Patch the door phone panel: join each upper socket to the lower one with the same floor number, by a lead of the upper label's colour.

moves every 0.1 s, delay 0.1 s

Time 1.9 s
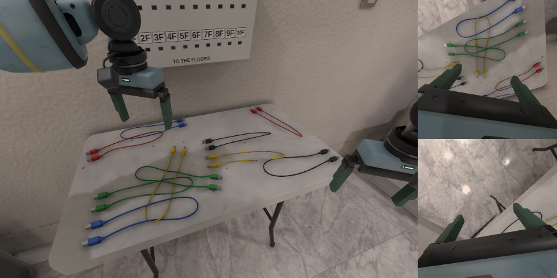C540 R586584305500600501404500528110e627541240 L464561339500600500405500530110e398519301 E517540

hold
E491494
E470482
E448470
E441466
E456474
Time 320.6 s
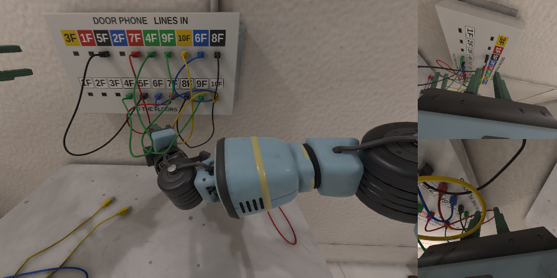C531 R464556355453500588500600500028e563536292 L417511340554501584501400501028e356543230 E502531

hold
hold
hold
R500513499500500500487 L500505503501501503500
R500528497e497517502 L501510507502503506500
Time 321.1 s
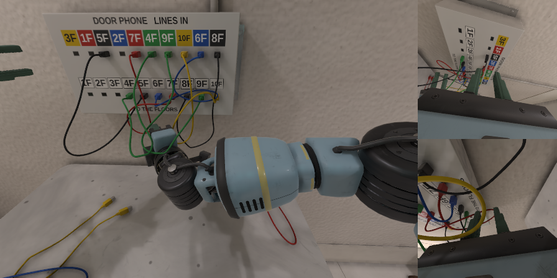C531 R464557355453500588500600500027e563536292 L417511340554501584501400501028e356543231 E502531

R500542495e495525502 L502515512502505509500
R500547491500500499500e495529501 L501517514503505511500
R502544483498502496500e496521500 L501518514504505511500
R505537476496504492500e494510500 L502519514504505511500
R507526472494506489500e494498500 L501519514504505512500
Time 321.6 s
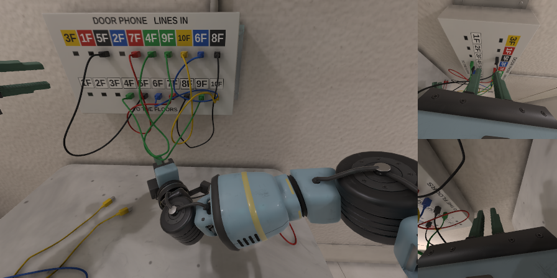C531 R464579349454504589504600498015e561547292 L418520346560507579519402494028e357545235 E502531

R507517471492507486500 L502520514504505512500
R508511471492507486500 L502519514505505511500
R508509471491507486500 L501519515505505511500
R508508472490507486500e488486498 L501520515505505511500
R508507473490506487500 L501519514506504511500
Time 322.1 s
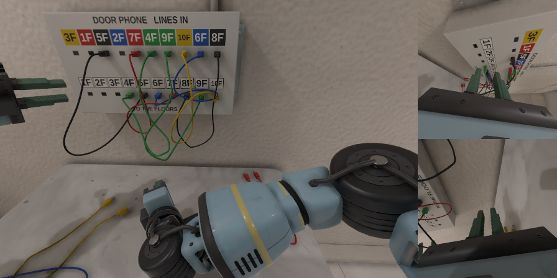C531 R469587333470527591527594481015e557544292 L419530354566514574538409483028e360548243 E502531

R507505477491505489500 L501516512505503509500
R505505481493504491500 L502513509504503507500
R502502490496502495500 L501506505
hold
L500500500
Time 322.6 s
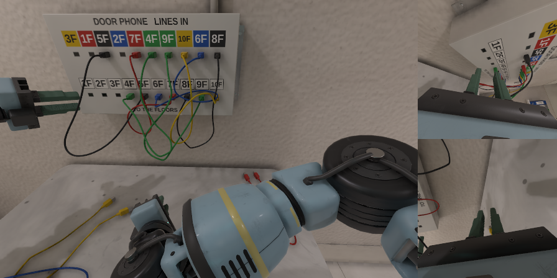C531 R472590324481542589540586468015e552541291 L419537359568517571548416474028e362551249 E502531

hold
hold
hold
L500500500500500501500
B500501500
B498505499
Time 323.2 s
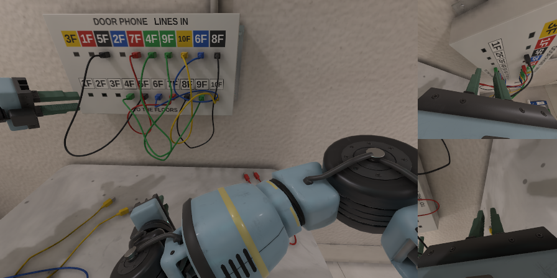C531 R472590324481542589540586468015e552540291 L419537359568517571548416474028e362551249 E502531

R500500500 B496509498
B494514497
B492519497
B491523496
B489526495
